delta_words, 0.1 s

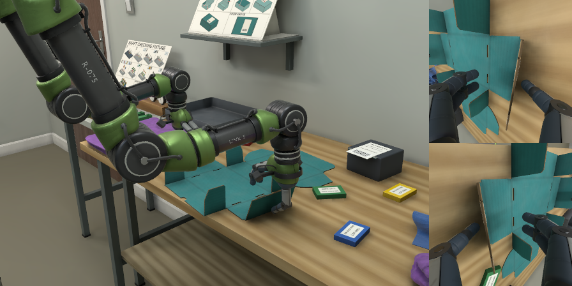R 111 524 1016, -30 81 51, -45 -59 67, 73, tips 0 -45 145, 12 45 145, -12 45 145. L -90 524 1335, 34 81 -48, -42 59 69, 72, tips 0 45 144, 12 -44 145, -12 -44 145. Base. Camera 575, -1 35 94, 100 4 0

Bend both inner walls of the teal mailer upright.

R left 1 tipnear 1 open 6t500496502i500503501m500503501 L right 1 near 2 tipaway 1 open 8t500504501i500497501m500497501 B500500500
